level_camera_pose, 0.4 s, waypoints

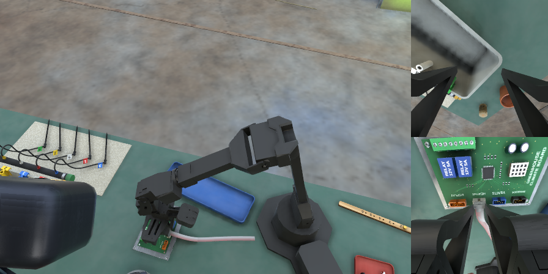R -114 839 361, 19 98 -6, 29 0 96, 16. L -745 679 456, 3 100 0, -95 3 -30, 66. Camera 879, -1 76 65, 100 1 0
R472710340519598494529500596016 L314670364503600500405503470066

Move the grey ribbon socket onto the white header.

R471710340519598495529500596011
